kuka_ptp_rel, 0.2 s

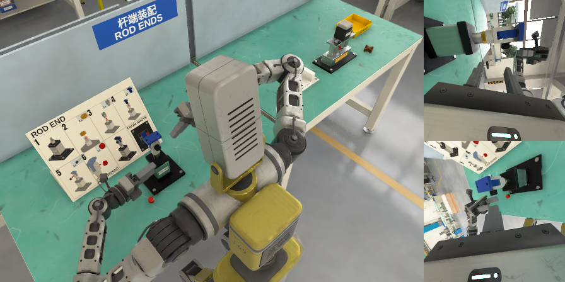R joints 107 51 -86 130 -80 52 90, 359 -24 255, 23 66 -71, -2 -73 -69, 0. L joints 12 58 -27 121 -40 44 -11, 354 91 163, 10 -99 -1, -33 -5 94, 44. Torso joints 352. Base. Camera -299 364 1100, 50 -41 -76, -66 -75 -2

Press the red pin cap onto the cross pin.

L: PTP_REL {A1 -0.54, A2 2.01, A3 1.04, A4 0.10, A5 -2.67, A6 1.81, A7 -4.48}
